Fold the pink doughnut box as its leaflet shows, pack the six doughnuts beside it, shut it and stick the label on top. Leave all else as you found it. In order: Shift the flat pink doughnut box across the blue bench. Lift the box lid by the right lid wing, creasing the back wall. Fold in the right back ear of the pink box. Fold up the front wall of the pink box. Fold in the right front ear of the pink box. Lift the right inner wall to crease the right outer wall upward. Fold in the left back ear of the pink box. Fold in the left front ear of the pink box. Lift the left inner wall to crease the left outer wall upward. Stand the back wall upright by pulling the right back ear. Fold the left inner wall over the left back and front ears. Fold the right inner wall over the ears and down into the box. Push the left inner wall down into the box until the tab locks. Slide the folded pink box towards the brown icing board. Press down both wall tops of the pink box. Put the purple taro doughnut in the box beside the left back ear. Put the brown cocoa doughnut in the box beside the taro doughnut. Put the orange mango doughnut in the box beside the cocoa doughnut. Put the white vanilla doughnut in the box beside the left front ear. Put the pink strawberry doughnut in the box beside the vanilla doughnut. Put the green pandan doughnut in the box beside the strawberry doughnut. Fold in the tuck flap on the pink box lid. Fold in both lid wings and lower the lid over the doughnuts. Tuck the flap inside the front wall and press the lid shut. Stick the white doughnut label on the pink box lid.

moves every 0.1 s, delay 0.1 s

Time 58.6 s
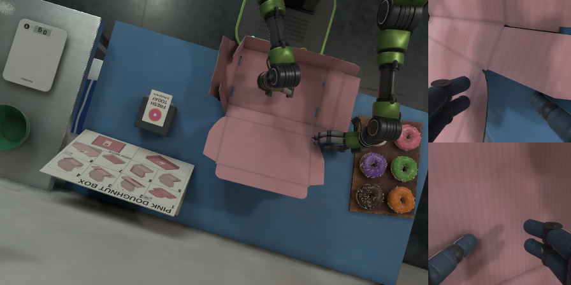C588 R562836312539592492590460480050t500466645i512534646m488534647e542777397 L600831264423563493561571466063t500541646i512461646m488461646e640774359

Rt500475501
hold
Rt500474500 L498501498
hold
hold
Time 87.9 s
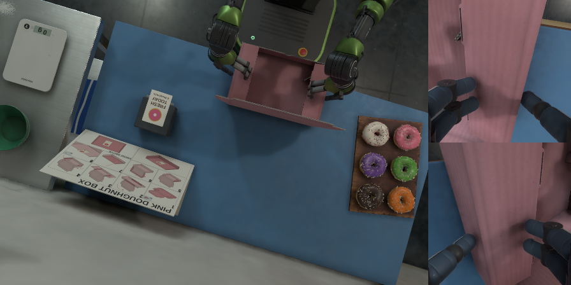C588 R524826325548581466580444480050t500466646i512534647m488533647e536782423 L596827306472595485594524476045t500531646i512467646m488471646e640782391

R505506499506500520500
R504509500505500519500
R503511500505500519500
R500515501505500517500
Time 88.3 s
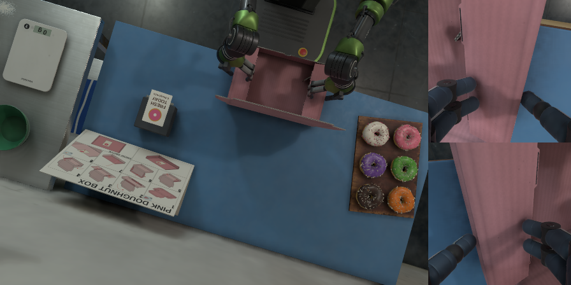C588 R526828325528592471591465477049t500466646i512532647m488533647e536782421 L596827306472595485594524476045t500531646i512467646m488471646e640782391

R497518502504500516500
R494521503504500513500
R492521504503500512500t500501500i500499500
R493517503504500514500t500504499i500496499m500497499
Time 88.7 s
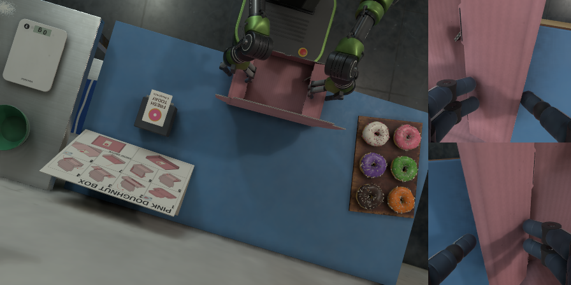C588 R525833325511596476596483476050t500466646i512533647m488533647e537782420 L596827306472595485594524476045t500531646i512467646m488471646e640782391

R496511503504500517500t500506499i500494499m500496499 Lt500499499
R500504501504500520500
R503500501504500522500
R505498500504500523500t500503500i500495500m500497500 Lt500496500i500505500m500501500
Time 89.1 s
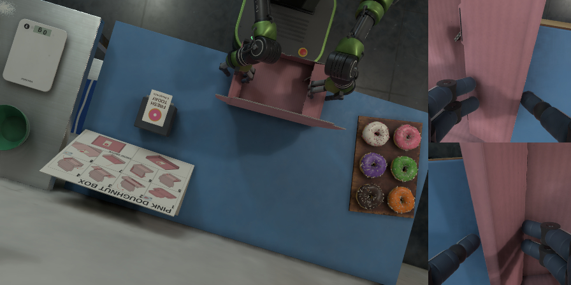C588 R523837326494598479597501476042t500471645i512531646m488530646e538782419 L596827306472595485594524476045t500531645i512467646m488471646e640782392

R505498500504500522500t500503500m500497500 Lt500494500i500506500m500503500
R500502500503500516500i500495500m500496500 Lt500494499i500507500
R495506501t500503499m500497500 Lt500495499i500507500
Ri500496500m500497500 Lt500497499i500506500m500499500
